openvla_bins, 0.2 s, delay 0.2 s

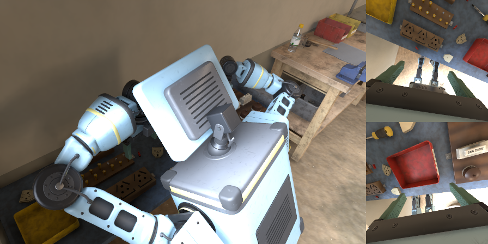R 151 -74 1237, -23 83 51, 75 -19 64, 110. L -139 76 869, -7 73 68, 60 -51 61, 110. Base. Camera 973, 7 -73 -68

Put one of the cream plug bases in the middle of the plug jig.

120 131 125 134 124 119 255 128 128 128 128 128 128 255 128 128 128
